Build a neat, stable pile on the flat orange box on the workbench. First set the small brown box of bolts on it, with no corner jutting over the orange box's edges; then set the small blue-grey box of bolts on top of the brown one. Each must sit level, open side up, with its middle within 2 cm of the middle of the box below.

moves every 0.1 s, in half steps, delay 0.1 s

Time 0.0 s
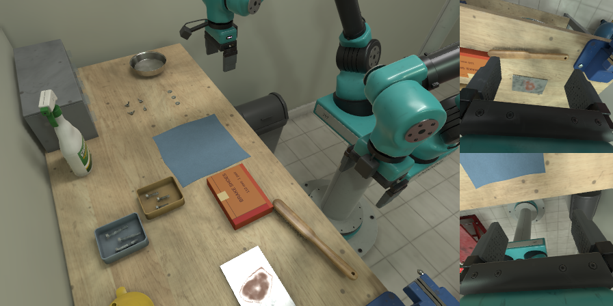C550 R497631445500600500449500586094 L577635336500600499551500414094

hold
R499502494
R493508484
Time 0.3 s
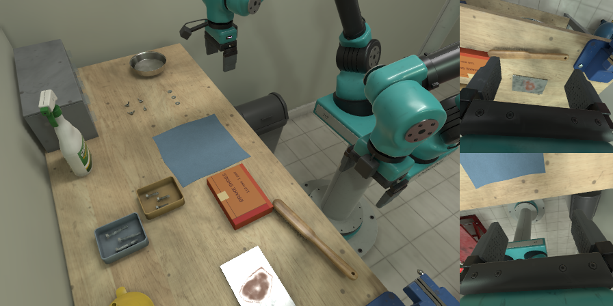C550 R497631444500600500449500586094 L577635336500600499551500414094

R488518467
R480528448
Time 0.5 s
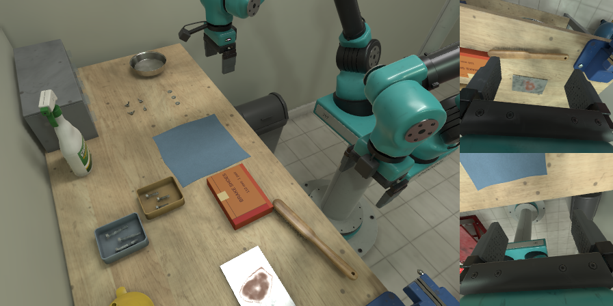C550 R496633441501600500449500586094 L577635336500600499551500414094

R472536427499500502500
R467546409500500504500
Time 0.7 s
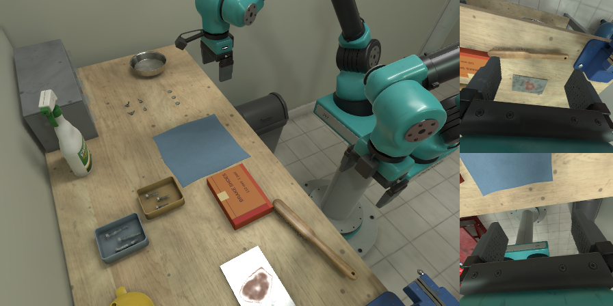C550 R493636433500600500449500586094 L577635336500600499551500414094

R463552400500500504500
R463552400497500505500
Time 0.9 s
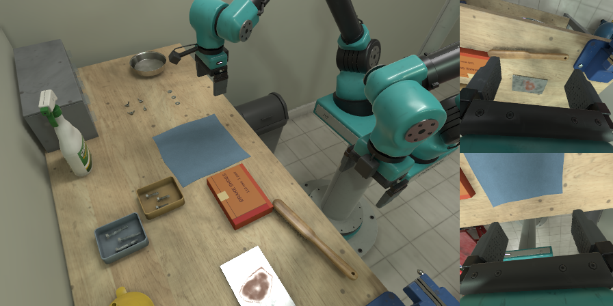C550 R489642422499600500449499586094 L577635336500600499551500414094

R463552400496500507500
R463552400496500507500
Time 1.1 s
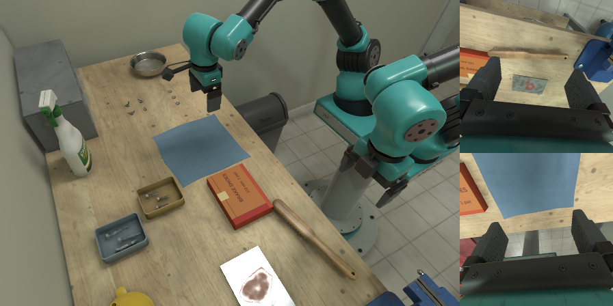C550 R485648411497600499449499586094 L577635336500600499551500414094

R462554397495500509500
R461552399494502510500
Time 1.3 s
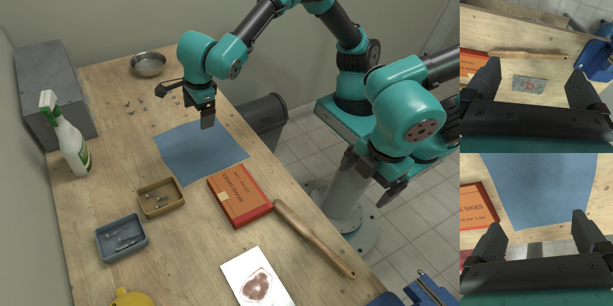C550 R481654400494600497449499586094 L577635336500600499551500414094

R461552399493502512500
R461552399492500514500
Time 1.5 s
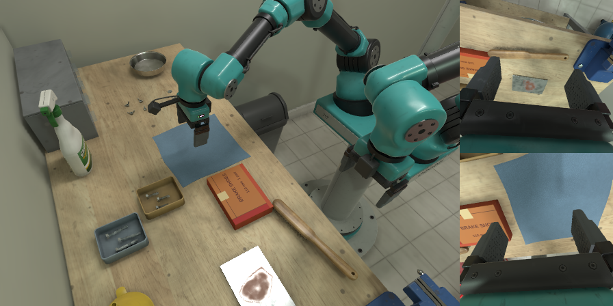C550 R476660388490599495450499587094 L577635336500600499551500414094

R463548404492500514500
R464544410492502514500
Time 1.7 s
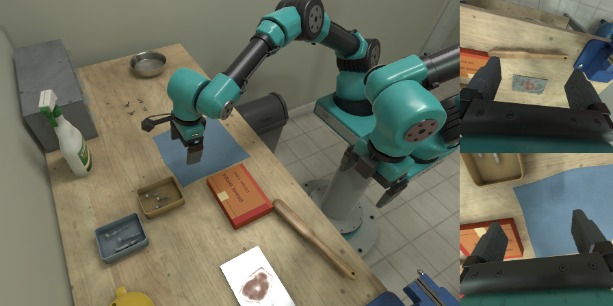C550 R472665378485599492450499587094 L577635336500600499551500414094

R469538420492502514500
R476532436492502514500
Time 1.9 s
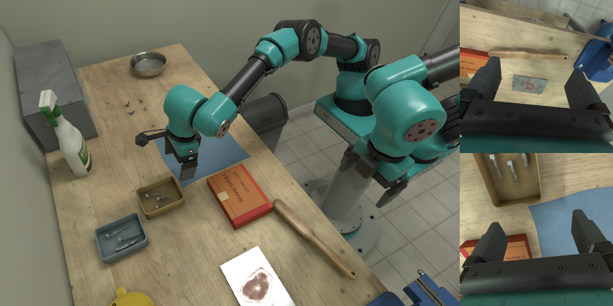C550 R469670369480598490451500587094 L577635336500600499551500414094

R482522456493502512500
R488512474495502509500
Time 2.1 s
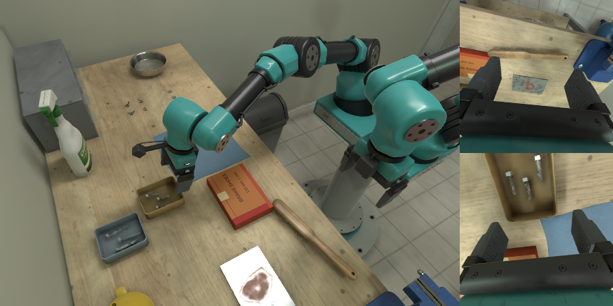C550 R467673364476596487452500587094 L577635336500600499551500414094

R492504486
R497504493
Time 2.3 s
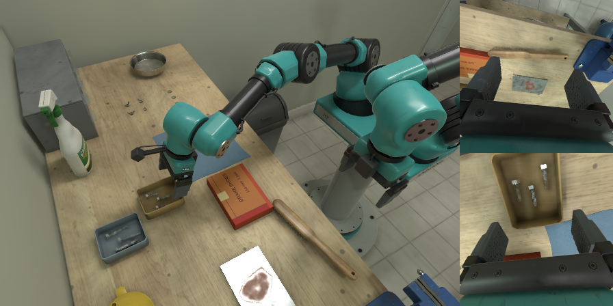C550 R466673362475596486452500588094 L577635336500600499551500414094

hold
hold
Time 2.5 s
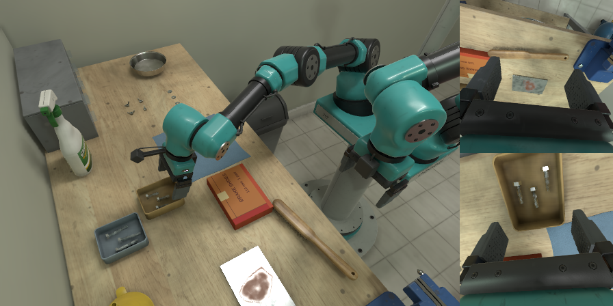C550 R466673362474596486452500588094 L577635336500600499551500414094

R498504499
R497510498
R497522498
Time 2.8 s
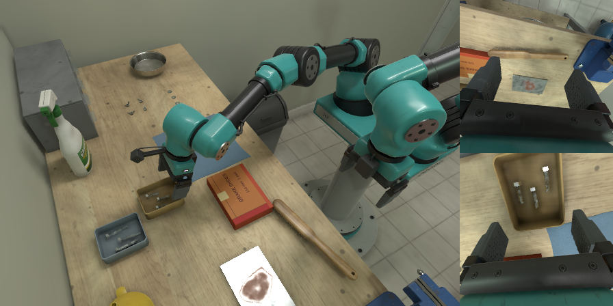C550 R466674362474596486452500588094 L577635336500600499551500414094

R495528497
R493532496
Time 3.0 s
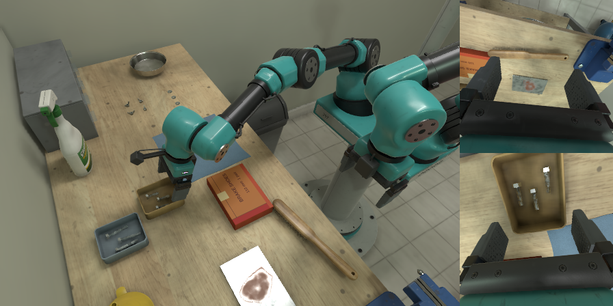C550 R466677361474596486452500588094 L577635336500600499551500414094

R493532496
R495532497
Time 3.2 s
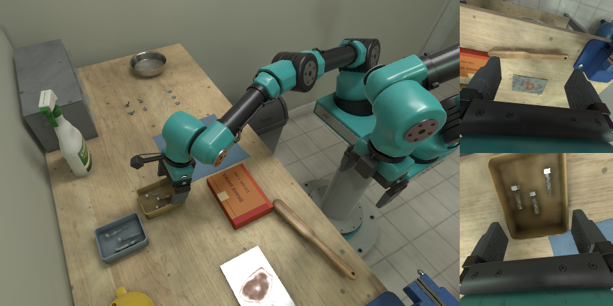C550 R465680361474596486452500588094 L577635336500600499551500414094

R495526497
R495518497
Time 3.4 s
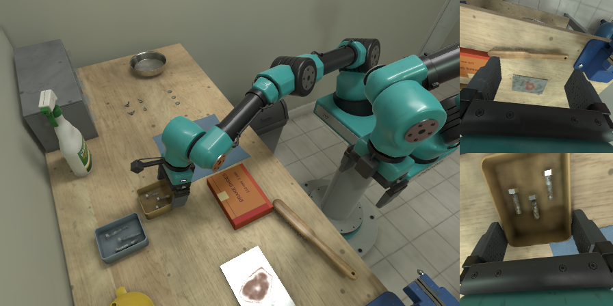C550 R464684361474596486452500588094 L577635336500600499551500414094

R497512498
hold
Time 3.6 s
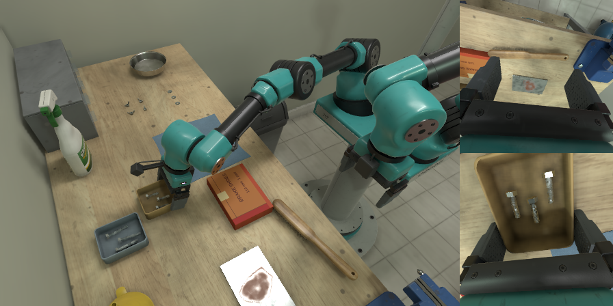C550 R464685360474596486452500588094 L577635336500600499551500414094

R500502500
hold
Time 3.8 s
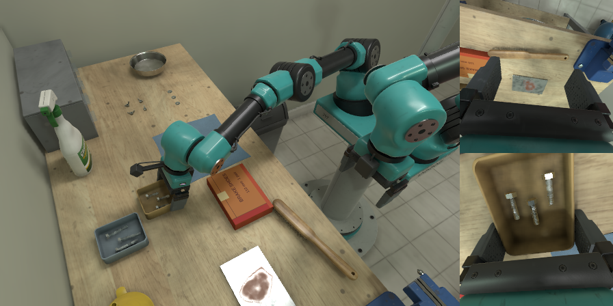C550 R464686360474596486452500588094 L577635336500600499551500414094

hold
R500500500500498500497
hold
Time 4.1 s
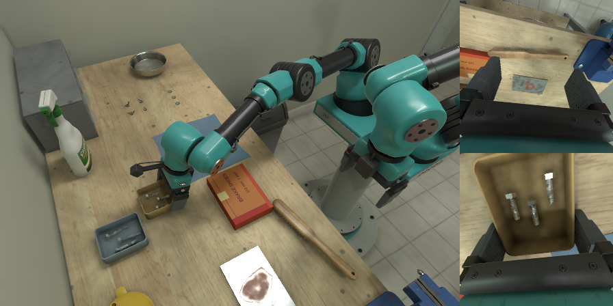C550 R464686360474596486452500588093 L577635336500600499551500414094

R500500500500500500497
hold
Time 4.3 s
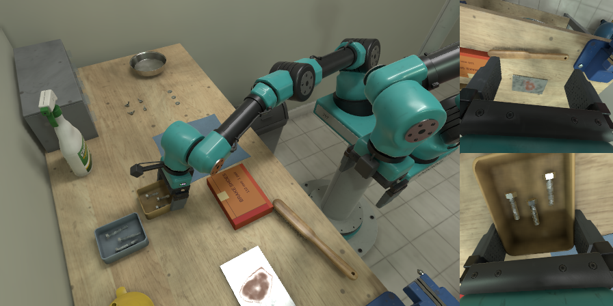C550 R464686360474596486451500587090 L577635336500600499551500414094

R502498501500500500497
R504492500
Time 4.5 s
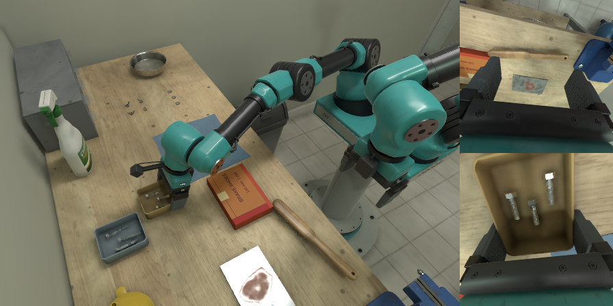C550 R464686360474596486451500587089 L577635336500600499551500414094

R508484502499496502500
R516468505499486502500
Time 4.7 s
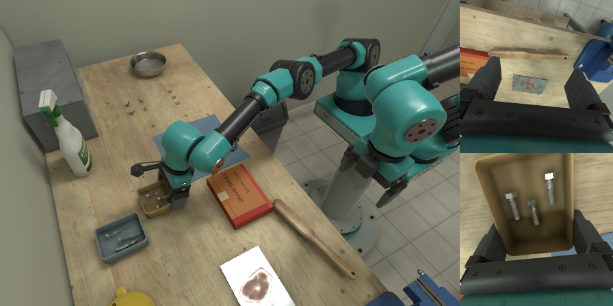C550 R464685360474596486451500587088 L577635336500600500551500414094

R522458506500478500500
R529458506500470500500
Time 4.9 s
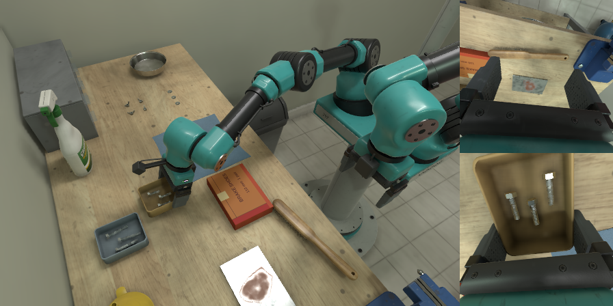C550 R466681361475595484445500584088 L577635336500600500551500414094

R531464507500466500500
R532466506500466500500
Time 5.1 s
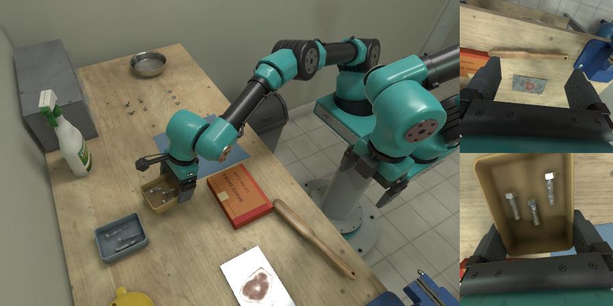C550 R470677362477595481435500576088 L577635336500600500551500414094

R534474502501466498500
R536478503501464498500
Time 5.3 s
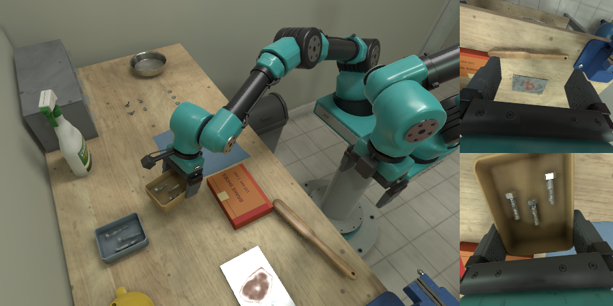C550 R473673362480595478426500567088 L577635336500600500551500414094

R537484504500464500500
R540486504500466500500
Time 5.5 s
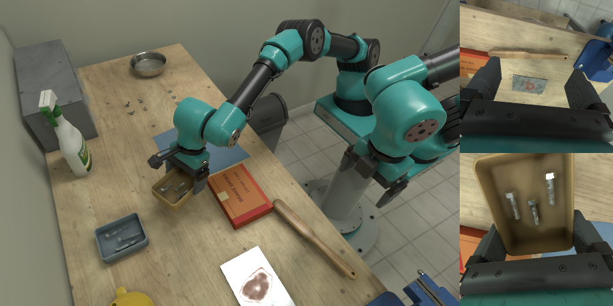C550 R477671362483596476417500556088 L577635336500600500551500414094

R540488504500466500500
R540492504501466498500
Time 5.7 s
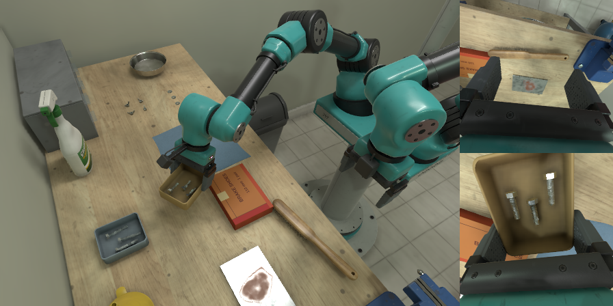C550 R482670363486596474411499545088 L577635336500600500551500414094

R540496504501466498500
R540498504500464500500
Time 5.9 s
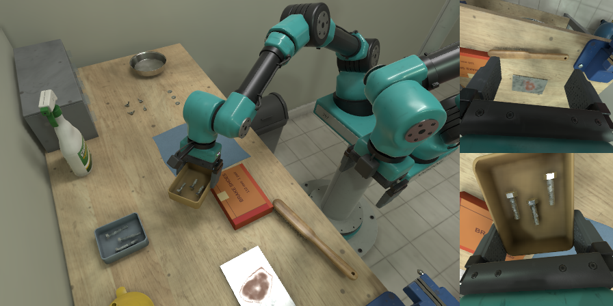C550 R486669363490596473406500533088 L577635336500600500551500414094

R541500506500464500500
R542502505500466500500
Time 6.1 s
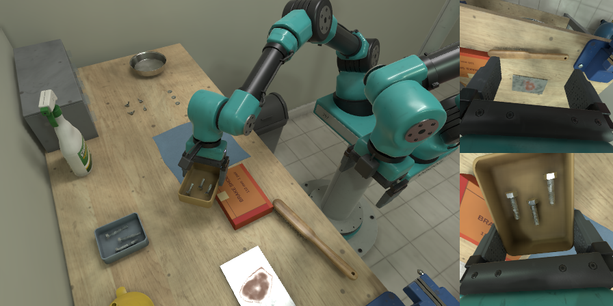C550 R491669364494596471402499519088 L577635336500600500551500414094

R540502504500466500500
R539506505501464498500
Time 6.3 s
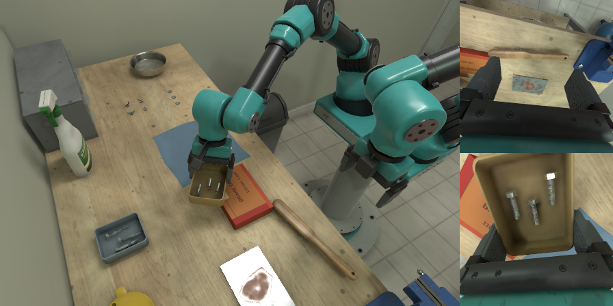C550 R495669364498596471400499506088 L577635336500600500551500414094

R536506506501466498500
R536510506500466500500
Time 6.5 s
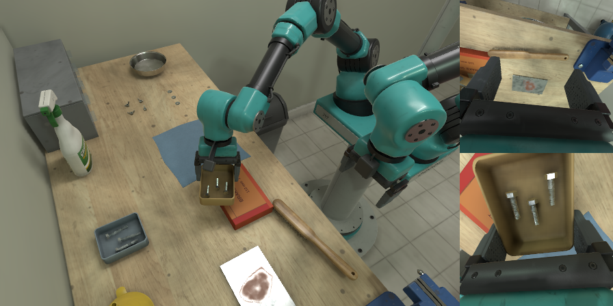C550 R500670365502596471400500492088 L577635336500600500551500414094

R534510507500466500500
R531510507501466498500
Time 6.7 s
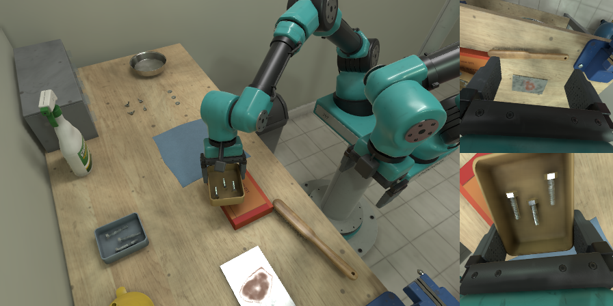C550 R504671365505596472402499479088 L577635336500600500551500414094

R527510505501466498500
R520510503500472500500
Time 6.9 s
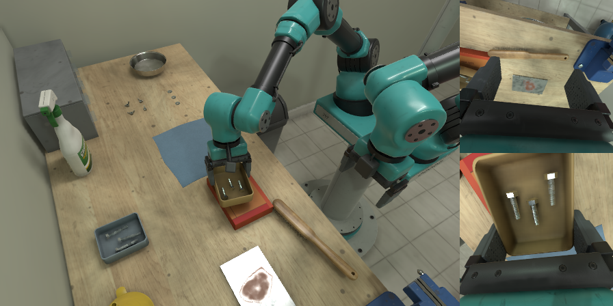C550 R507672366510596473406500466088 L577635336500600500551500414094

R513508501498478499500
R506504501498486499500
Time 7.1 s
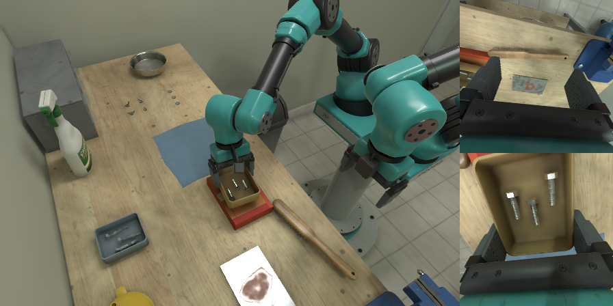C550 R509674366512596474410500457088 L577635336500600499551500414094

R502502501500492500500
hold
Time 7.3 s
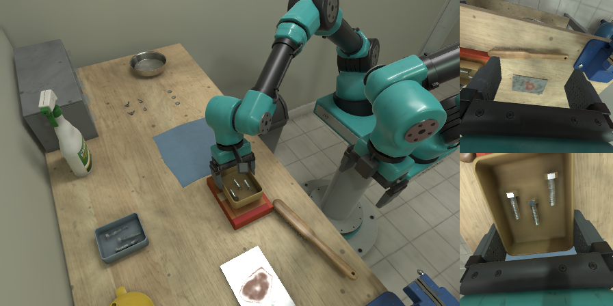C550 R509674367514596474412500453088 L577635336500600499551500414094

hold
hold
